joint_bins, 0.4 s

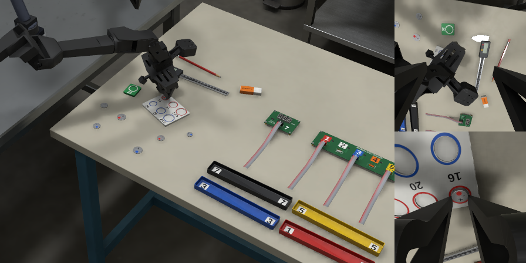R joints 56 61 39 0 65 0, 421 58 820, 15 21 -97, -83 56 0, 15. L joints 54 22 59 0 97 54, 334 88 1078, 2 -4 -100, 0 100 -4, 66. Camera 1097 -1150 2010, -31 65 -69, 88 47 4

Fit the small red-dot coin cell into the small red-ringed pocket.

128 126 130 127 127 128 78 128 128 128 128 128 128 255
